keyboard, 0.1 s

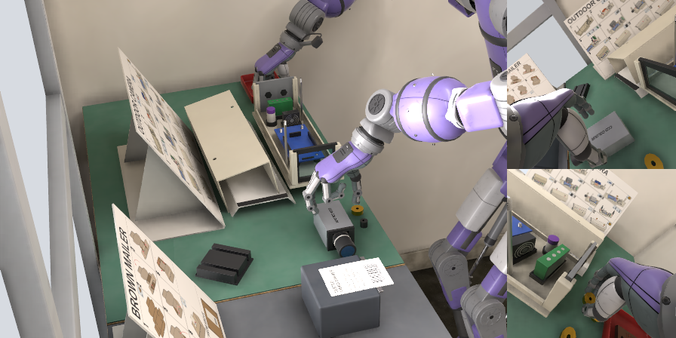R -9 950 1865, 0 100 0, -96 0 -27, 18, tips 16 30 124, 24 63 126, 6 64 125, -10 42 57. L 105 917 1323, 0 100 0, 97 0 23, 70, tips 15 -4 125, 24 -89 126, 7 -90 125, -10 -41 66. Base. Camera 959, -3 53 85, 100 6 0

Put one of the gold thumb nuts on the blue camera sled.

R> r21 q7 x15
